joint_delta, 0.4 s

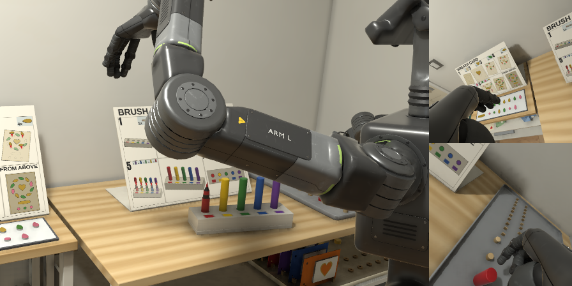R joints 99 100 -103 133 50 -64 63, 367 -425 71, 0 0 -100, 94 -35 0, 22, tips 15 21 124, 15 72 125, 6 43 74, -10 40 66, -22 39 60. L joints 117 49 -61 90 -101 107 -143, 498 281 418, 0 0 -100, -100 0 0, 96, tips 15 12 123, 21 -106 124, 4 -106 125, -13 -107 122, -28 -104 102. Torso joints 232. Base. Camera -176 999 543, 55 -80 -25, -81 -58 8

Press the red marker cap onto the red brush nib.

R476484475492457526536501t500500500i499501500m500500501r500500499l500500500 B500500500
